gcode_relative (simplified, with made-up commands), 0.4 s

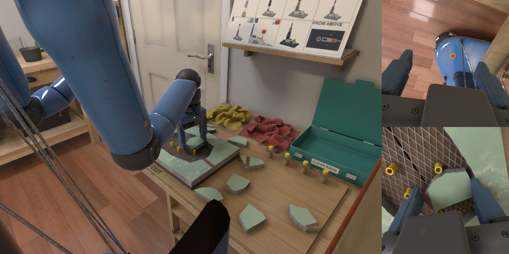R 475 -79 856, 5 -1 -100, 92 -38 5, 73. L 400 260 911, 0 0 -100, 0 -100 0, 94. Base. Camera -60 -523 1318, 66 56 -50, 63 -78 -4

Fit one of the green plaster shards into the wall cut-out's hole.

T1 G91 G1 X0.6 Y2.5 Z-0.2 A0.0 B0.0 C0.0 S63.0
